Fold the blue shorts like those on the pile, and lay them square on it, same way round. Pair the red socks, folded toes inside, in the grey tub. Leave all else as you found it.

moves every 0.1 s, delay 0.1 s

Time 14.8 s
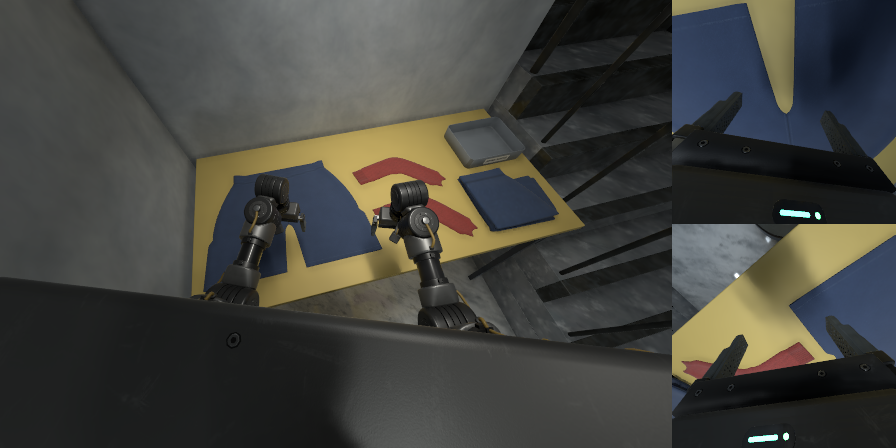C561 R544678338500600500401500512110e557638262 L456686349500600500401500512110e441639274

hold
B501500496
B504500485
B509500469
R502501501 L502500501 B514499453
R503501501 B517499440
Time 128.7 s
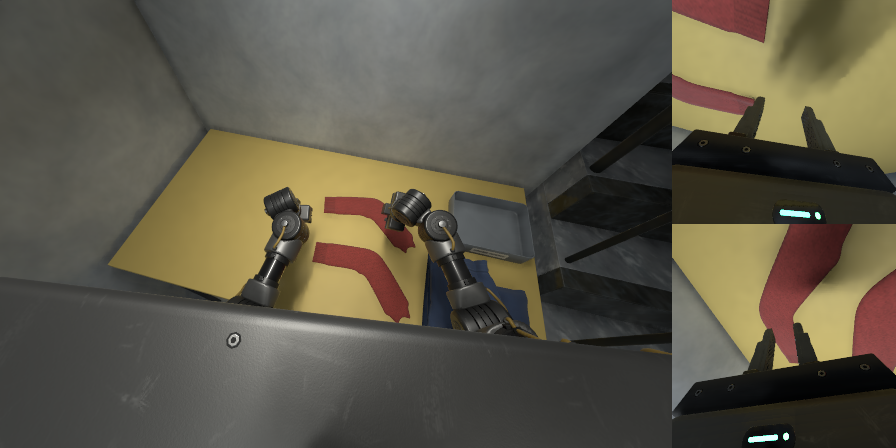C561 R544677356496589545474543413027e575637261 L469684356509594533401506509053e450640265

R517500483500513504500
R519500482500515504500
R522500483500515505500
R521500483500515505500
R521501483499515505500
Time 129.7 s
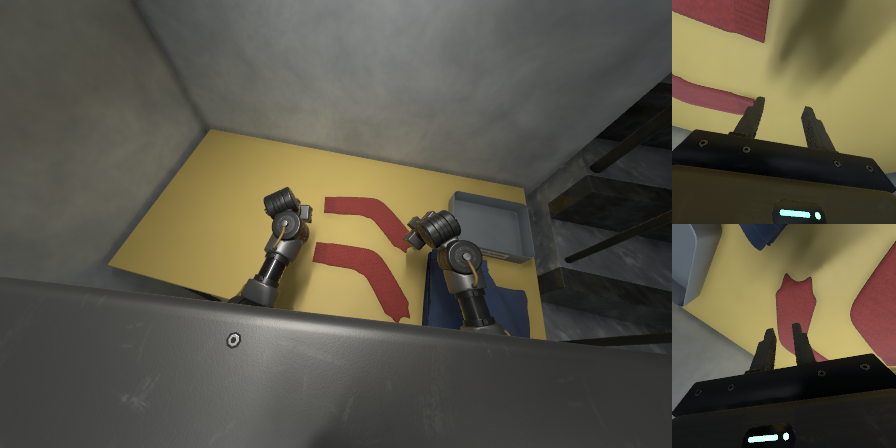C561 R564677340505589544431535437021e578642242 L469684356509594533401506509053e450640266

R522500486499515505500
R523500487499515505500
R524500487499515505500
R523501487499515505497
R524501488499515505500
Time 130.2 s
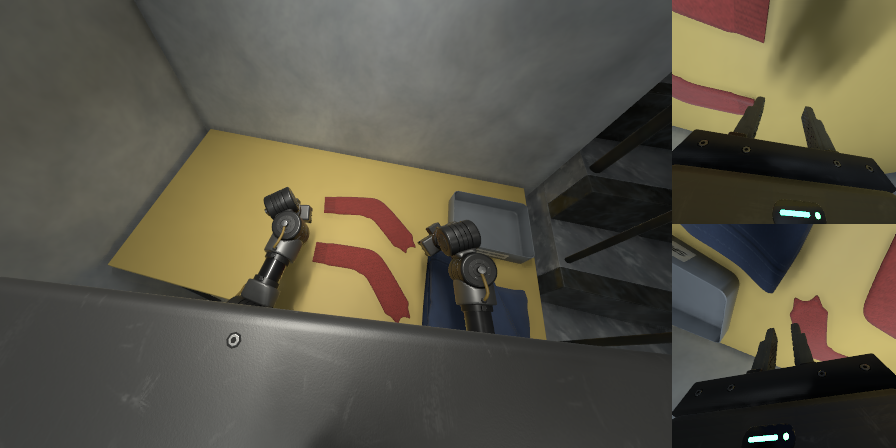C561 R575677333508591541414527457021e572643234 L469684356509594533401506509053e450640266

R524502488499515505500
R524503488499515505500
R524503488499515505500
R524504488499515505500
R525504488499516506500
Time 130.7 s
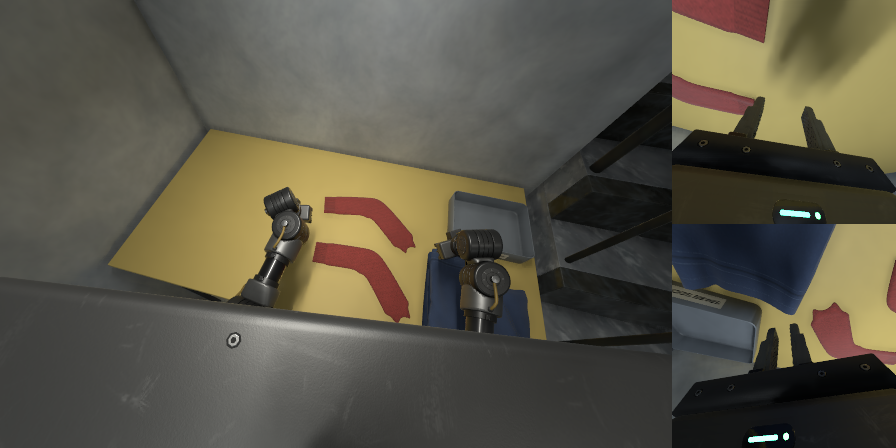C561 R587679326509592538403518481018e565644232 L469684356509594533401506509053e450640266

R526505489498515506500
R525505489498515505497
R525506490499515505500
R526506489499515505500
R523505491499514505500
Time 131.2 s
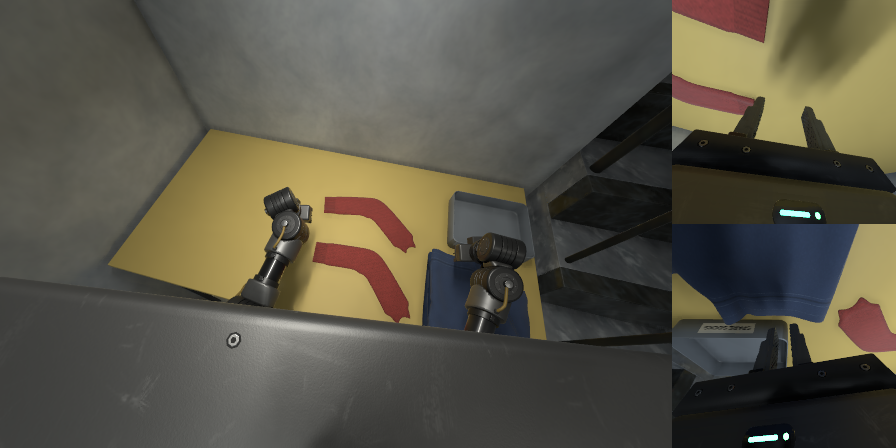C561 R600681321509594533401508507014e558643235 L469684356509594533401506509053e450640266

R520504492499512504500
R515504494499509504500
R511503496499506503500
R506501498499503501500
hold
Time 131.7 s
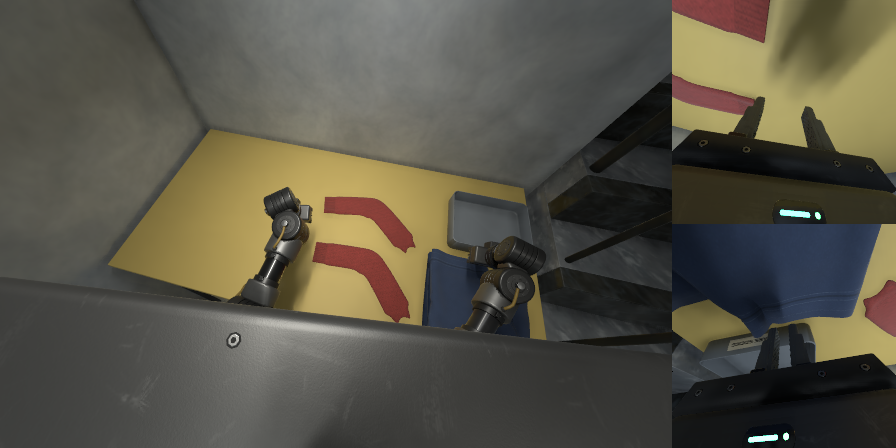C561 R609683317508595530403500525015e556643241 L469684356509594533401506509053e450640266

hold
hold
R499502501
R498504503499500500500
R498507504
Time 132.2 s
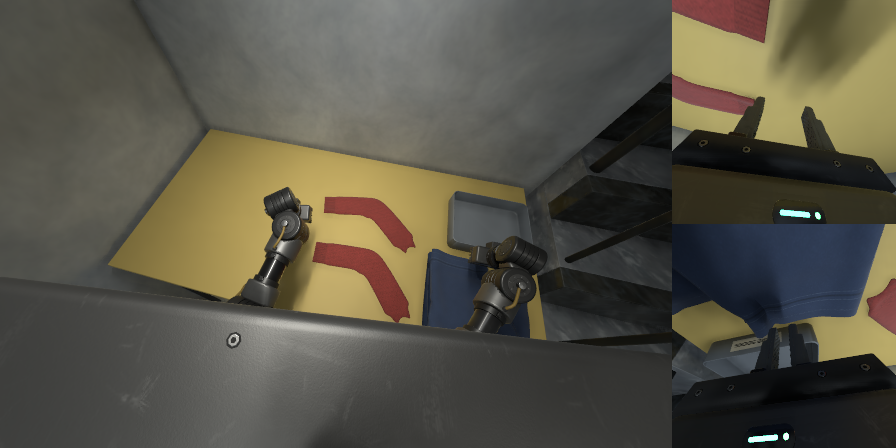C561 R610684317508595530403500526015e557643241 L469684356509594533401506509053e450640266

R498510505498500501500
R498511506498500501500
R499511506498500501500
R499511505498500500500
R500511504
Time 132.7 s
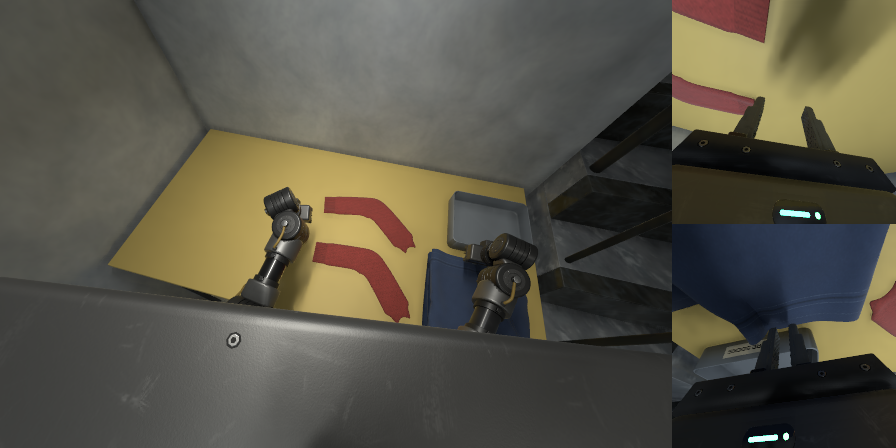C561 R609689320507596527404500526015e561643241 L469684356509594533401506509053e450640266

R500511503499500500500
R501509502
R505508501
R509508500
R512507498
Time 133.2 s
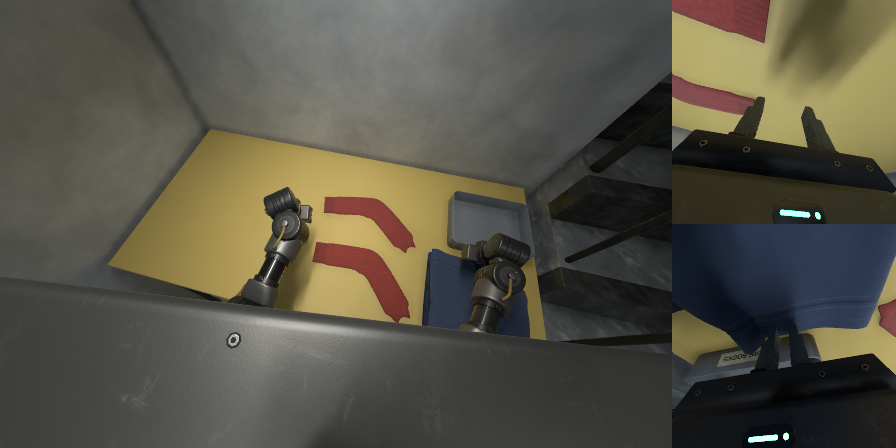C561 R609694321507597525404500526015e564643242 L469684356509594533401506509053e450640266

R512506497500500500497
R512504497500500500509
R513504497
R514505497
R515506496
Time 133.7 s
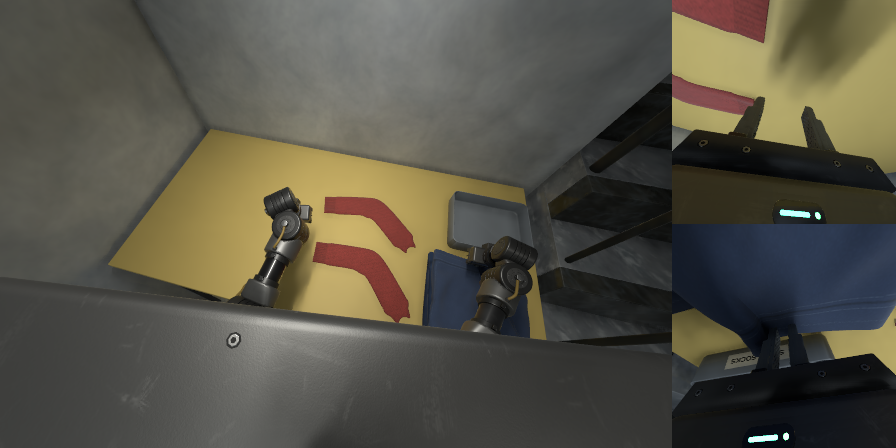C561 R615696320507597525403500526014e565642244 L469684356509594533401506509053e451640266

R514506496
R513506496
R511506497
R509506497
hold
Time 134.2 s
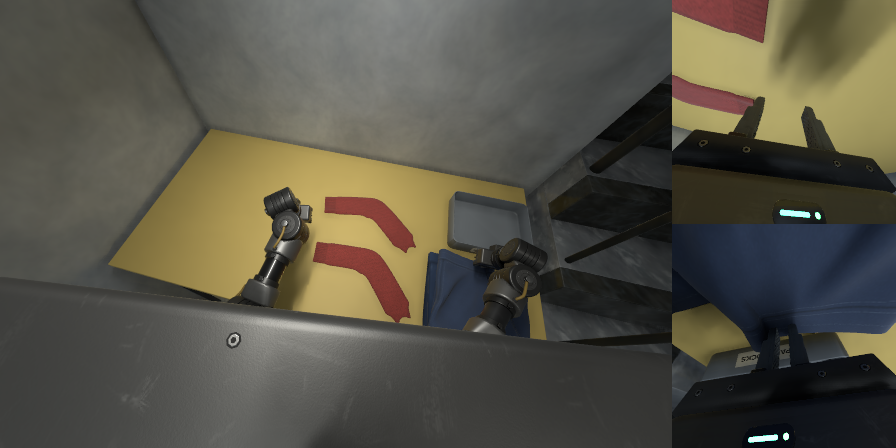C561 R621696319506596526403500526014e567642247 L469684356509594533401506509053e451640266

R504506498
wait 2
R502505499
R500505499
R498504500
R495503500
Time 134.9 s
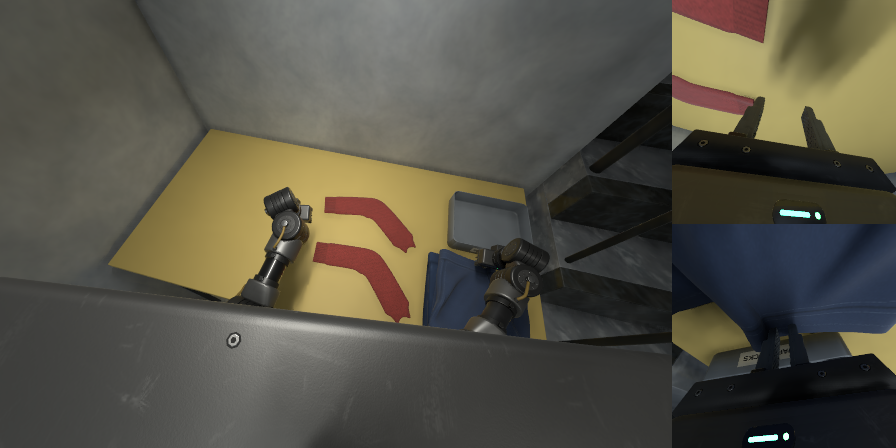C561 R621696319507596526403500526014e567642247 L469684356509594533401506509053e451640266

R493503501
R491503501
R490503501
R489504502
R489504502
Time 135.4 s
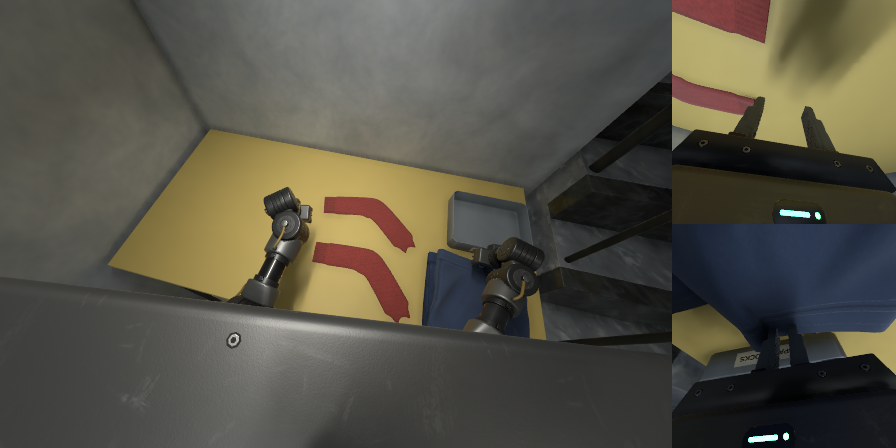C561 R618696320507596525404500526014e566642245 L469684356509594533401506509053e450640266

R489503502
R489504501
R488504501
R490503501
R492504501
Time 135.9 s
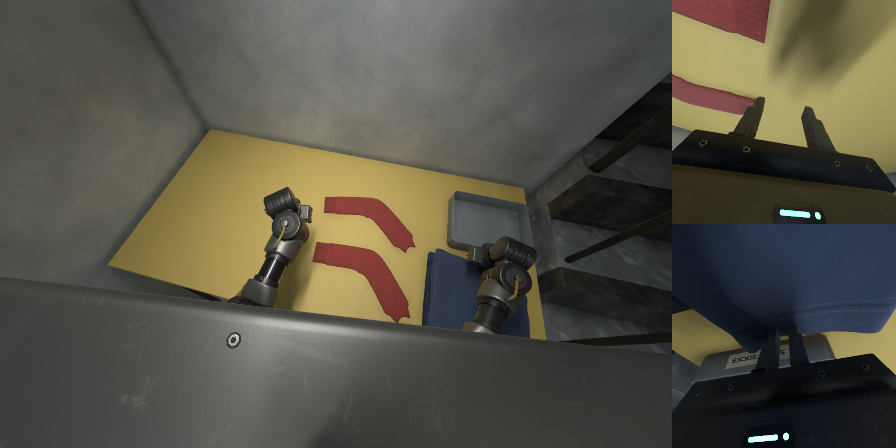C561 R614696320508596525404501526013e565643243 L469684356509594533401506509053e450640266

hold
R496504500
hold
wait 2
R496504500
R494504500
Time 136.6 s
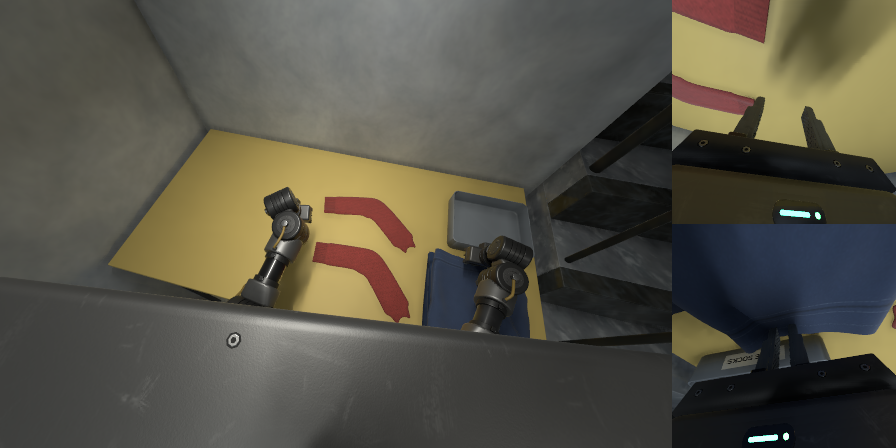C561 R613696321508596525404501526014e565643243 L469684356509594533401506509053e450640266

R493503501
R493503501
R495501501
R497498500
R498493500
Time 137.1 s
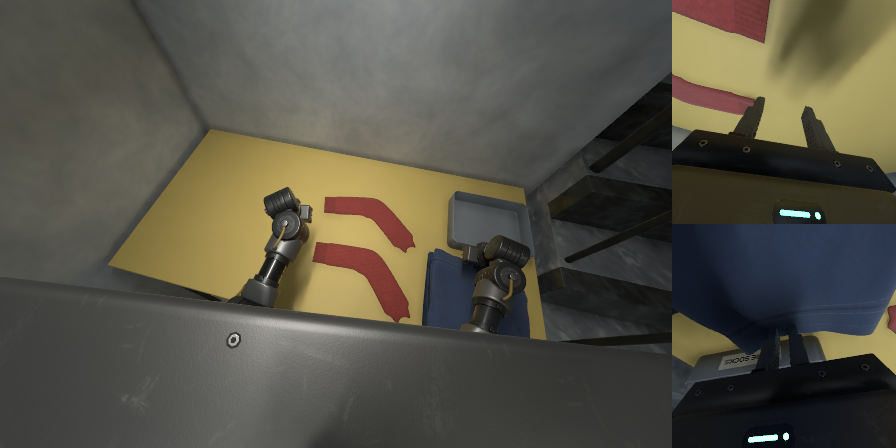C561 R611696321507597525404501526014e565643242 L469684356509594533401506509053e450640266

R499489500
R501487500
R503487499
R506490498
R510492497
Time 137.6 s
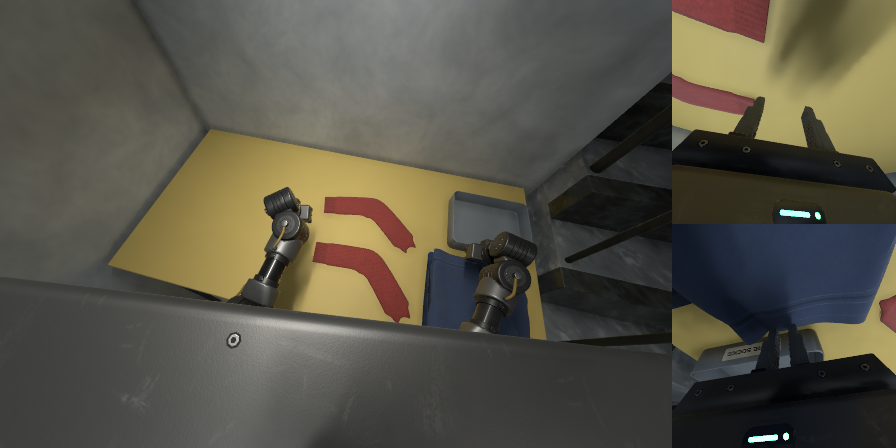C561 R611690321507597525403500526014e564643243 L469684356509594533401506509053e450640266

R514494497
R517495497
R517497496
R516500495
R515504496
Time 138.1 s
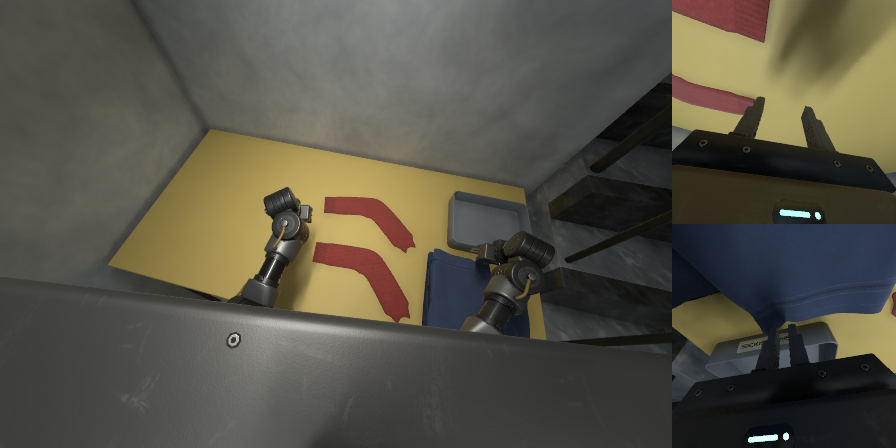C561 R619688319507597525403500526014e564642246 L469684356509594533401506509053e450640266

R513509497
R509512497
R505513498
R502513499
R501513499
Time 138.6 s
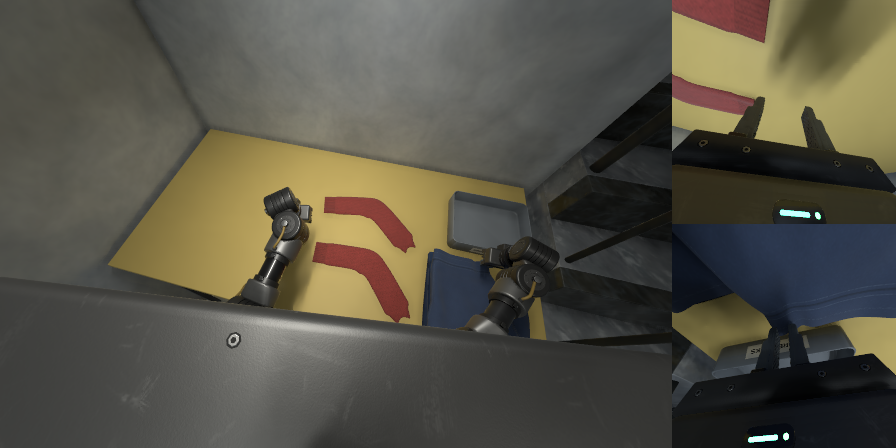C561 R623693318507597525403500526014e566642248 L469684356509594533401506509053e450640266

R500511500
R500507500
R499504500
hold
hold
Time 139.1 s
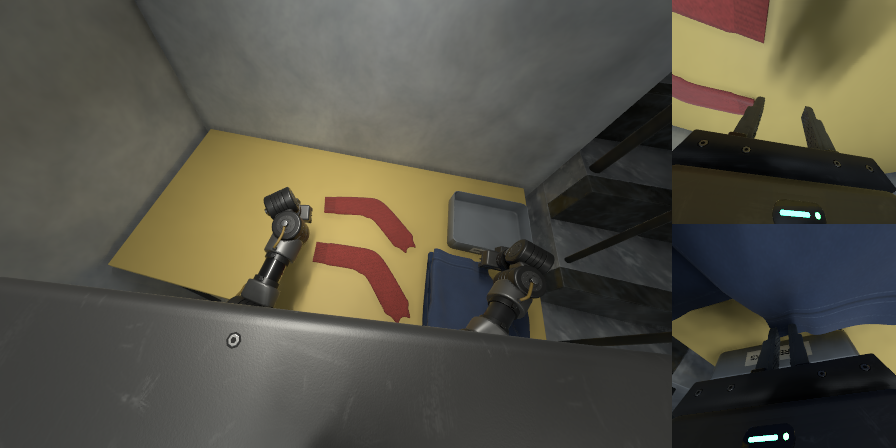C561 R624696318507597525403500526013e567642247 L469684356509594533401506509053e450640266

R500499500
R499494500
R499487500
R498481500
R496480500500501500500
R492481500501502500500
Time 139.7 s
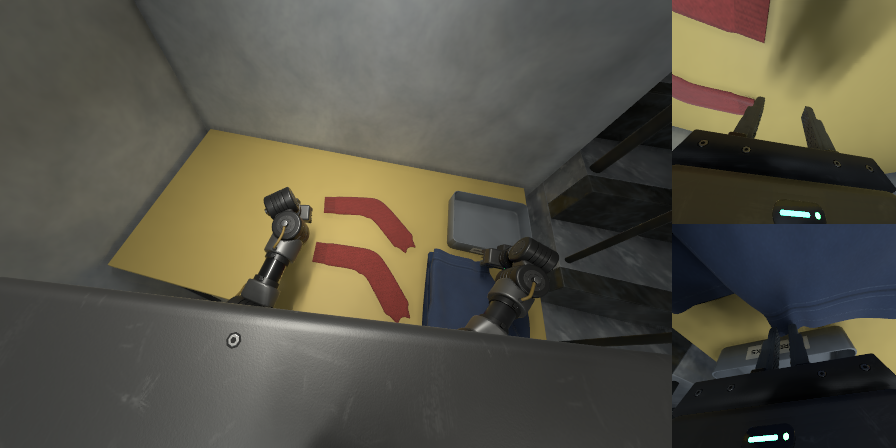C561 R623691317507597525403500526014e566642247 L469684356509594533401506509053e450640266

R487483500502504501500
R483485501502505501500
R484489502502505501500
R487492501502504501500
hold
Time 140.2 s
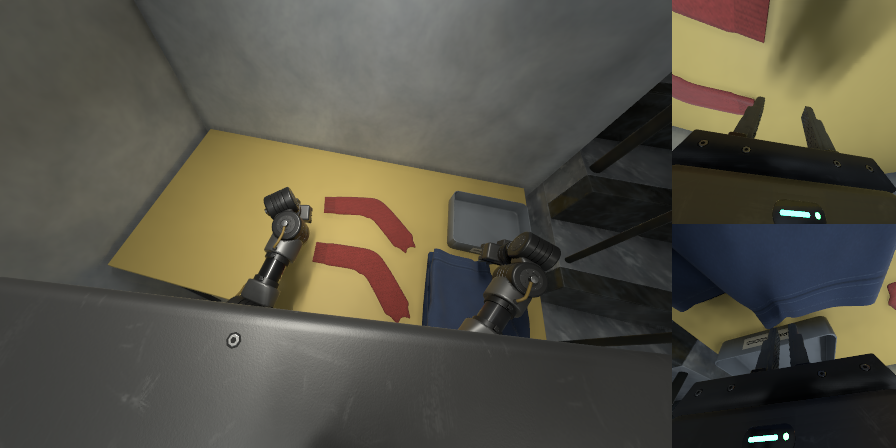C561 R617683318508596527405499532014e562642246 L469684356509594533401506509053e450640266

R497499500
hold
hold
R495500503500502500503 L502500502
R489500505500504500507 L505500505501500501500
R483500508499507499500 L508500510502499502500
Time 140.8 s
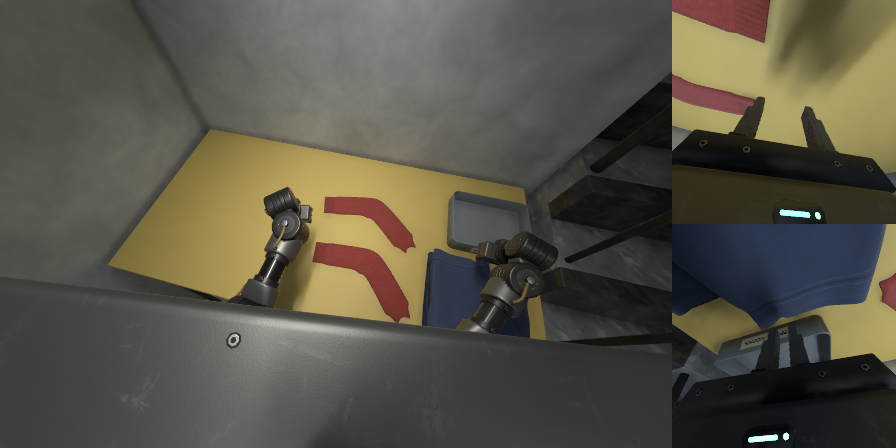C561 R614682318508596528406497535014e560642245 L469684356509594533401506509053e450640266

R477500510499509499507 L511500513502499502500
R471500512498510500500 L514500516502499502500
R467500514498511501506 L516501517502499502500
R466501516498512501500 L516502519502498502500e504494517
R466501516498512500506 L516502519502498502500e502494517
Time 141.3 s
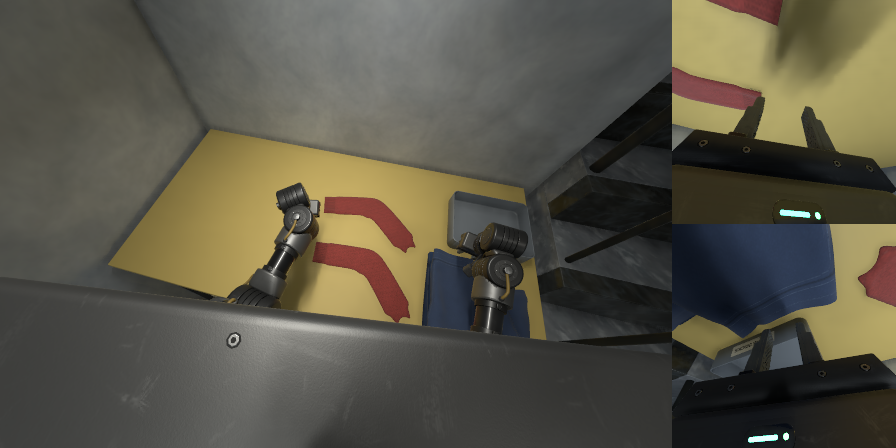C561 R602682324513596524413499549034e571643238 L475684363505593536400503508053e453638272

R466501516498512501500 L515502519502499502500e502494517
R469501515499511501500 L515502518502499501500e503494515
R480500510499507501500 L510502512e496497510
Le488500505
R499499500 Le483502501
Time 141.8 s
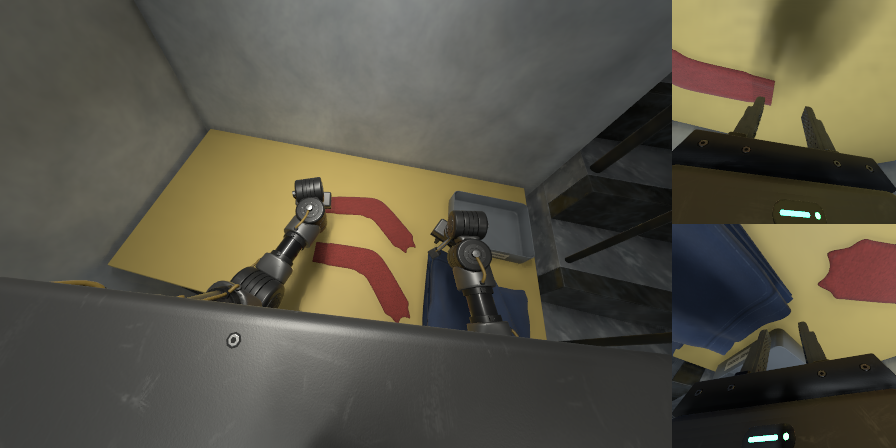C561 R587683331516597518424501565040e580641244 L482685371502592539400500505053e454635280

R497500500500501501503 L501499500e485501502
R485502508499505502500 L507502508501500499500e495497509
R471505516498509503506 L515505518
R462509522496512504500 L521509524501500500500
R460512523495513505503 L522511525502499500500
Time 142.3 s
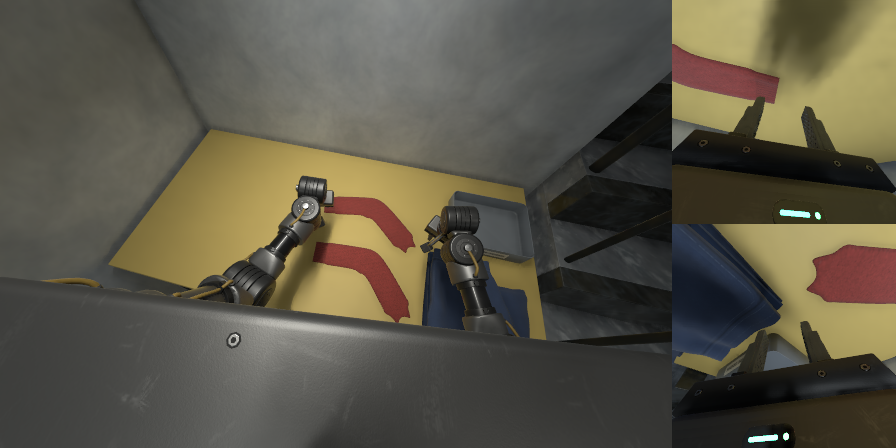C561 R584683333515597517427500568046e579640249 L484686374502592540400500505053e450634285

R462514522495513506500 L520512523
R464516519495512507503 L518513520502499499500
R472519515496509507500 L514515516
R480521512496506506500 L510517512501499500500
R490523506497503505500 L507518507
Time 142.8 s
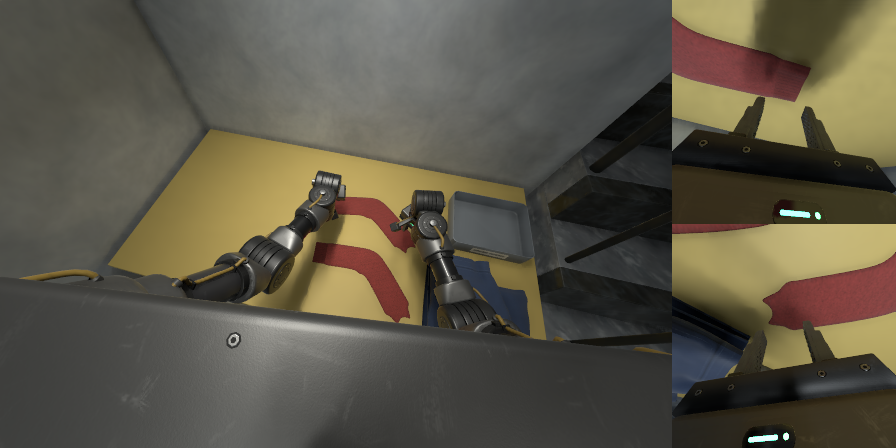C561 R564692344507600505444500583052e567637265 L495693386502591542400500504053e461624295

R496522503498501504500 L503519502
R500520500498501503500 L501517499
R500515500499500502500 L499513499
R500511499 L499509500
R499509499 L500507500
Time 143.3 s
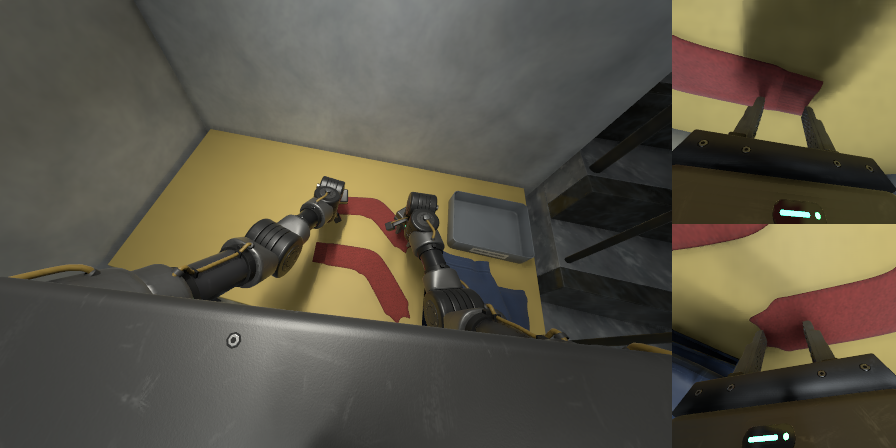C561 R561702346500600500447501585052e560635270 L496702387501591542400500503053e465618301

R500507499 L500507500
R500506500 L500506500
R501504500
L500502499
hold
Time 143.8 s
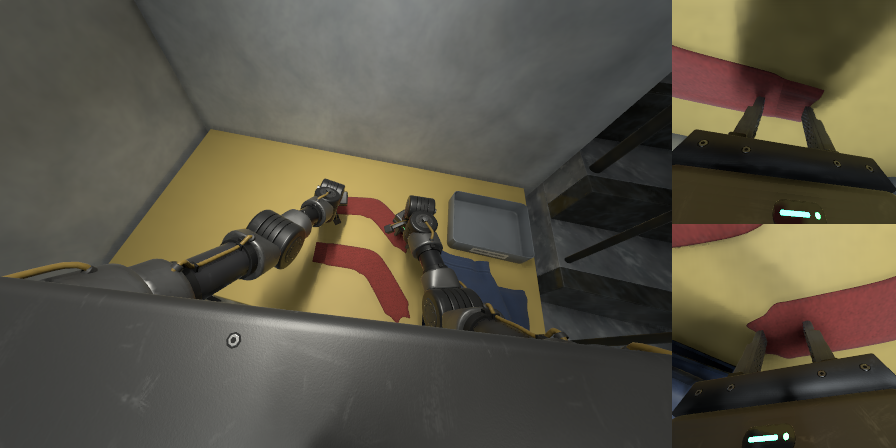C561 R561705346500600500447500585052e560634270 L496704388501590543400500503053e467615305

hold
R499502501500500500495 L502502499499500500495
R498502503 L504502499
R498501504 L505502500
R498502505499500500495 L505502500
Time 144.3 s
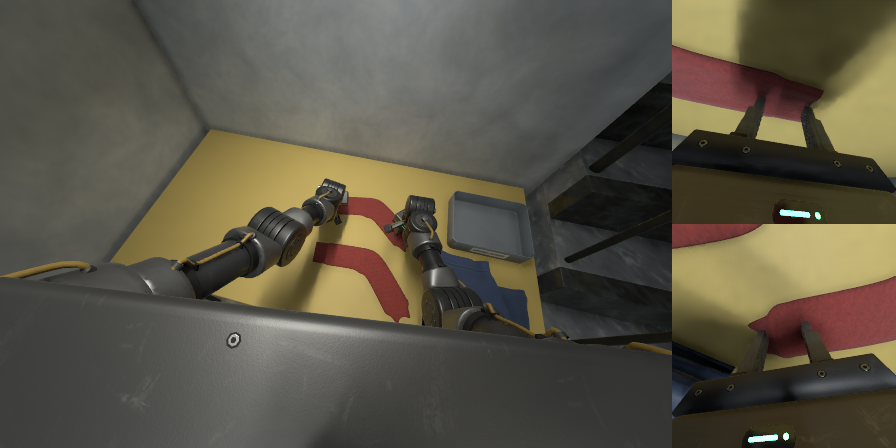C561 R561705347500600501447499585046e560634271 L497704388501591542400500503048e468614306

R498502505 L505502499500500500495
R497501505500500500495 L506502499e503495503
R497502504 L506502499500500500495e504491506
R497502504500500500495 L505502499e505487509
R496502506 L506501499499500499495e503490507
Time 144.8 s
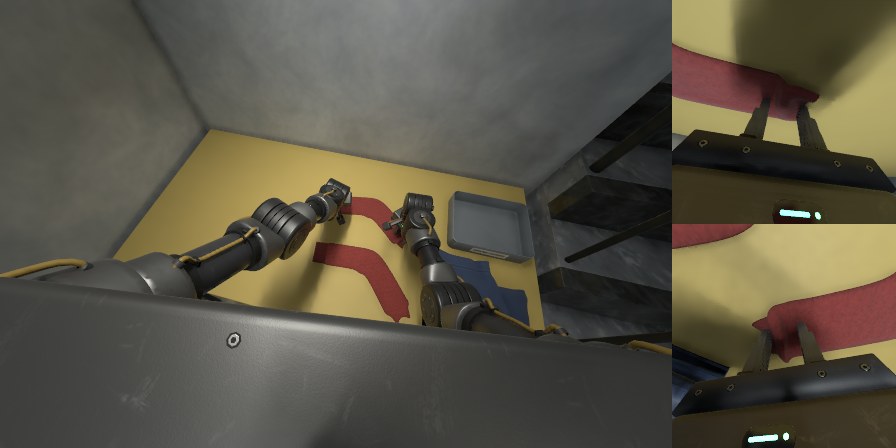C561 R560705349500600501447499585036e559633273 L500704388501590543400500503038e470610308

R496501507499500500495 L506501499e499497504
R496501505 L504501498499501500495e498500501
R498502502500500500495 L501501499e499500500
L500501499500500500495e499500500
R500501499500500500495
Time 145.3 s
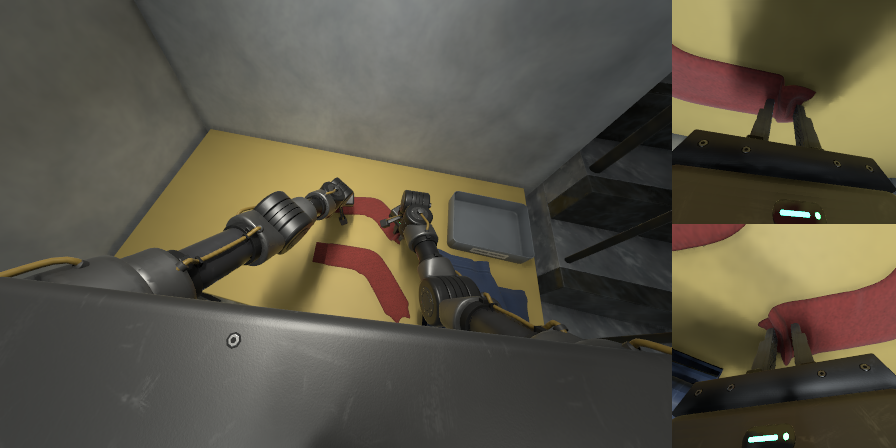C561 R558705351500600500447500585021e558631276 L502704387501591542400500504023e471607310

L500501500500500500495
R500502500499500500495
L500501500500500500495
R500502500500500500497
L500501500500500500496
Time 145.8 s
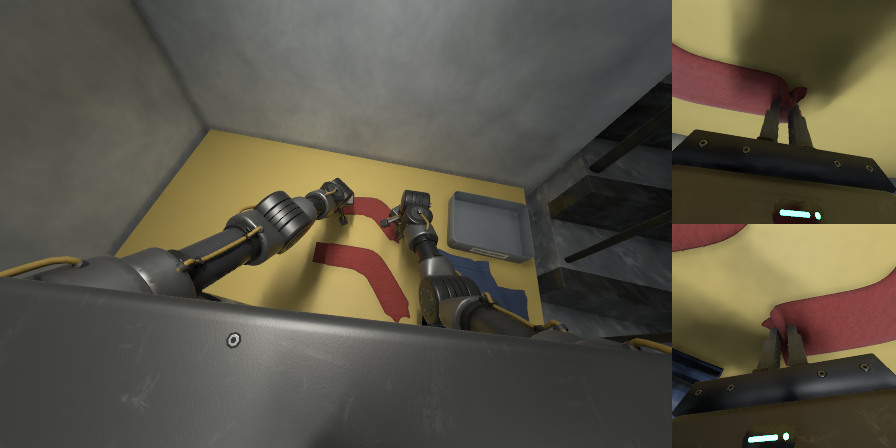C561 R558705351500600500447500585011e558631276 L502704387501590543400500503013e471607310

R501502499500500500497
L500501500499500500497
hold
L500501500500500500497
hold
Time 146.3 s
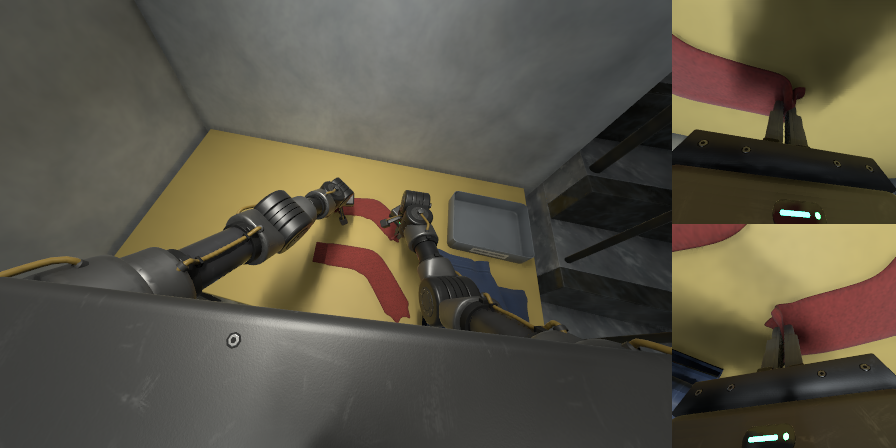C561 R558705351500600500447499585004e558632276 L502704387501591542400500503004e471607310

hold
hold
R500498499 L500499500e490514493
R500493497 L500494499500500500505e481526486
R499487495 L499489496e474532480
R498483492 L498483494e475529480
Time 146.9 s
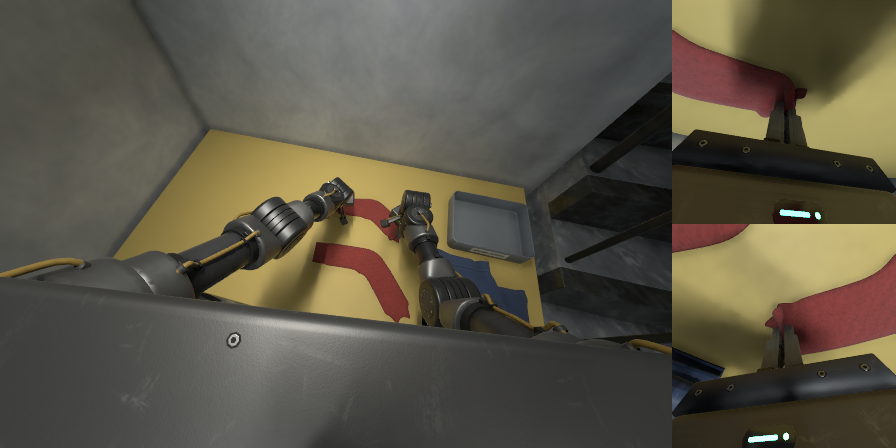C561 R558704350500600500447500585004e558632275 L502704387501591542400500503004e467612307

R497482488 L498481490500501500500e477526480
R497482484500501500500 L498480487
R497483481 L497482483500501500500
R496485478499502500500 L497484480500501500500
R494489476 L496488477500502500500
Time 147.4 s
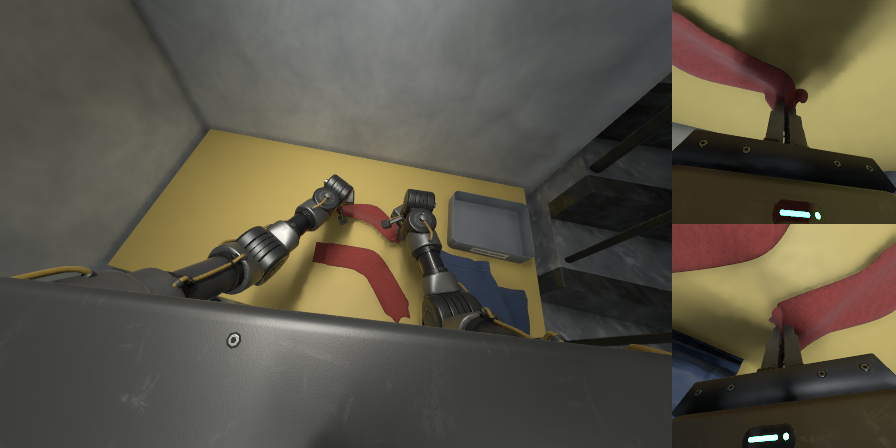C561 R557695344500600501448499585004e560636267 L501695382502591542400500504004e456625298

R494492475499502500500 L496492477
R494496474 L496497477500501500500
R495499474500501500500 L497499478500502500500
R495501474500502500500 L497500477
R495501474 L497500477500502500500
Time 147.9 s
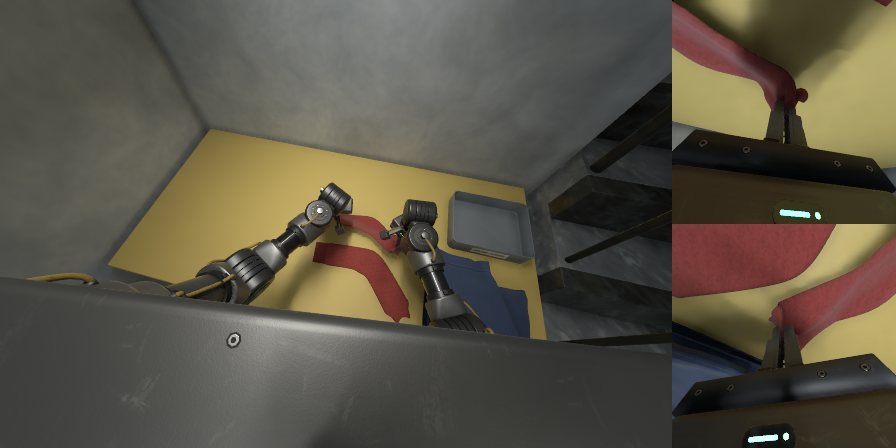C561 R554692331500600500450500587004e563640255 L499691370503591542400500507004e448632288

R494500473 L497500476
R494500472500501500500 L495500476500501500500
R494500473500502500500 L496500476500501500500
R494500473499502500500 L496501476500502500500
R495500474499502500500 L497500477
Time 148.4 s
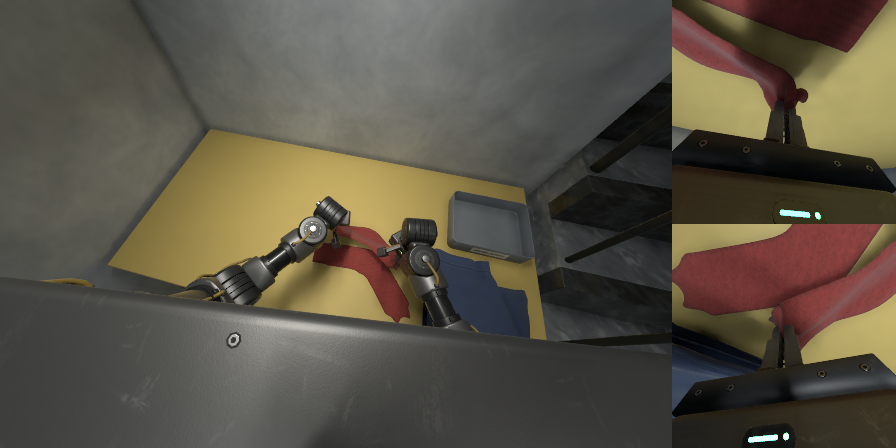C561 R551692318500600501452499588004e566643243 L497691358504590542400500509004e440637280

R495501475 L496501477500502500500
R495503475500502500500 L497502479
R495505476 L497505478
R495509476 L497509479500501500500
R495513477500501500500 L497513479499502501500
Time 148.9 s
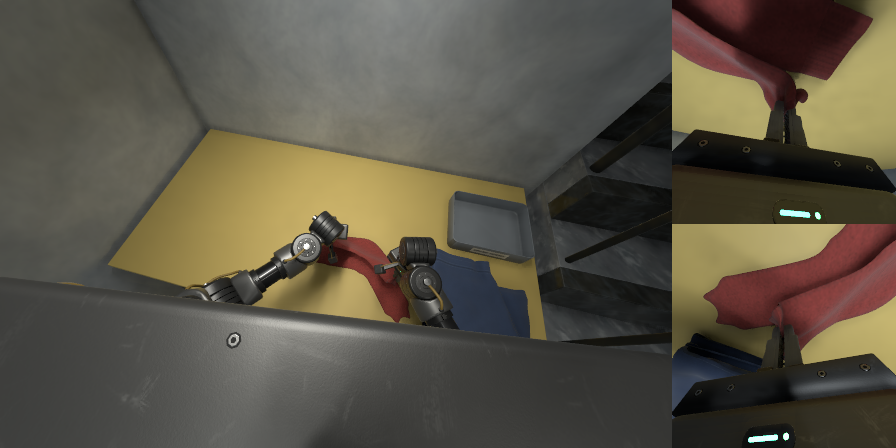C561 R548693305500600500455500589004e570643232 L496692347506590542401500512004e433639274

R495516478500502500500 L497516481
R495517479 L497517482500501500500
R496516482 L497517484
R497514485500501500500 L497515486500501500500
R498511489 L499511491
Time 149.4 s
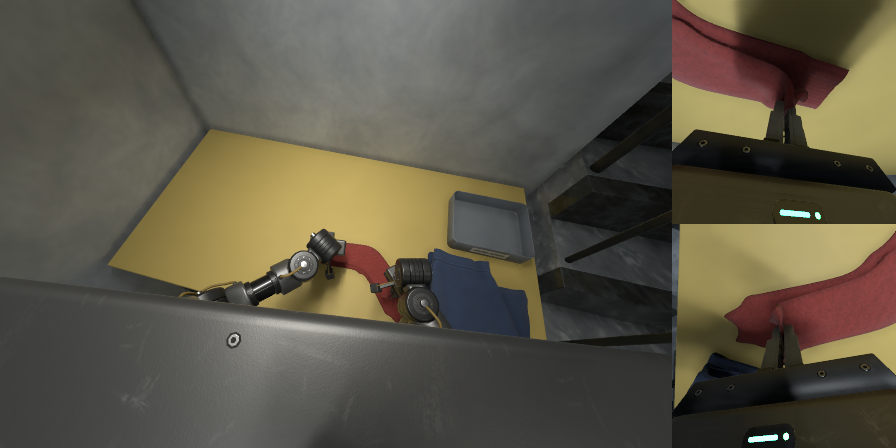C561 R546700294500600500457500590004e571643222 L494699337506591542401500514004e429640270

R499508492 L499508493500501500500
R499505496 L500504496
L500502498
hold
hold
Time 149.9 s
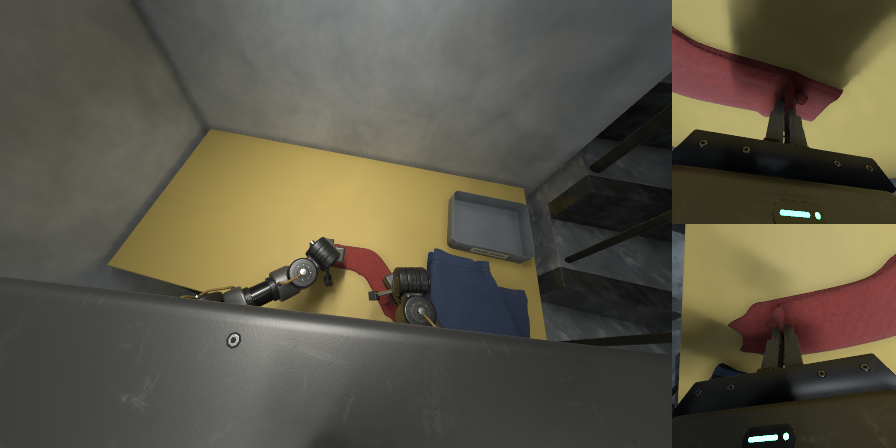C561 R545704291500600500457500590004e570643219 L494703334506591542401500515004e428641268

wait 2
R500501501 L500501500
R500502501 L500502500
R500502500 L500503500
R500501499500500500510 L500502500500500500510
R501501498 L498502501
R502501496500500500516 L496501501500500500518
